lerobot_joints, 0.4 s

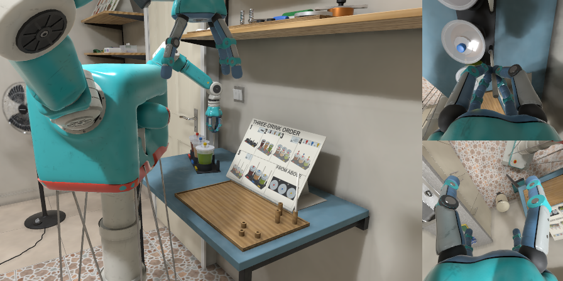R joints 111 92 -65 112 129 -115 -3, 301 -348 527, 0 0 -100, 54 84 0, 126, tips 0 -73 123, 72 0 123, 0 72 123, -72 0 123. L joints 52 115 -95 86 -59 54 37, 229 716 180, 0 0 -100, 41 91 0, 0, tips 0 8 121, 7 0 121, 0 -5 120, -7 0 121. Torso joints 575. Base. Camera 374 -874 549, -10 96 -25, 99 10 0
{"right_j1.pos": 111.0, "right_j2.pos": 92.2, "right_j3.pos": -65.0, "right_j4.pos": 112.3, "right_j5.pos": 129.0, "right_j6.pos": -114.8, "right_j7.pos": -2.9, "right_grip.pos": 100, "right_thumb_x.pos": 0.0, "right_thumb_y.pos": -72.6, "right_thumb_z.pos": 123.2, "right_index_x.pos": 72.4, "right_index_y.pos": 0.0, "right_index_z.pos": 123.3, "right_middle_x.pos": 0.0, "right_middle_y.pos": 72.4, "right_middle_z.pos": 123.3, "right_ring_x.pos": -72.4, "right_ring_y.pos": 0.0, "right_ring_z.pos": 123.3, "left_j1.pos": 51.8, "left_j2.pos": 114.8, "left_j3.pos": -94.6, "left_j4.pos": 85.9, "left_j5.pos": -59.5, "left_j6.pos": 54.4, "left_j7.pos": 36.9, "left_grip.pos": 0, "left_thumb_x.pos": 0.0, "left_thumb_y.pos": 8.2, "left_thumb_z.pos": 121.3, "left_index_x.pos": 6.5, "left_index_y.pos": 0.0, "left_index_z.pos": 120.8, "left_middle_x.pos": 0.0, "left_middle_y.pos": -5.4, "left_middle_z.pos": 120.3, "left_ring_x.pos": -6.9, "left_ring_y.pos": 0.0, "left_ring_z.pos": 120.6, "t1.pos": 575.4, "forward.pos": 0.0, "left.pos": 0.0, "turn_left.pos": 0.0}

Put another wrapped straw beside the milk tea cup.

{"right_j1.pos": 111.0, "right_j2.pos": 92.2, "right_j3.pos": -65.0, "right_j4.pos": 112.3, "right_j5.pos": 129.0, "right_j6.pos": -114.8, "right_j7.pos": -2.9, "right_grip.pos": 100, "right_thumb_x.pos": 0.0, "right_thumb_y.pos": -72.5, "right_thumb_z.pos": 123.2, "right_index_x.pos": 72.3, "right_index_y.pos": 0.0, "right_index_z.pos": 123.3, "right_middle_x.pos": 0.0, "right_middle_y.pos": 72.3, "right_middle_z.pos": 123.3, "right_ring_x.pos": -72.3, "right_ring_y.pos": 0.0, "right_ring_z.pos": 123.3, "left_j1.pos": 49.9, "left_j2.pos": 113.2, "left_j3.pos": -95.9, "left_j4.pos": 87.5, "left_j5.pos": -59.8, "left_j6.pos": 50.0, "left_j7.pos": 38.4, "left_grip.pos": 0, "left_thumb_x.pos": 0.0, "left_thumb_y.pos": -18.6, "left_thumb_z.pos": 97.7, "left_index_x.pos": -26.5, "left_index_y.pos": 3.0, "left_index_z.pos": 88.8, "left_middle_x.pos": 0.0, "left_middle_y.pos": 24.7, "left_middle_z.pos": 94.3, "left_ring_x.pos": 25.1, "left_ring_y.pos": 3.0, "left_ring_z.pos": 90.5, "t1.pos": 575.4, "forward.pos": 0.0, "left.pos": 0.1, "turn_left.pos": 0.0}
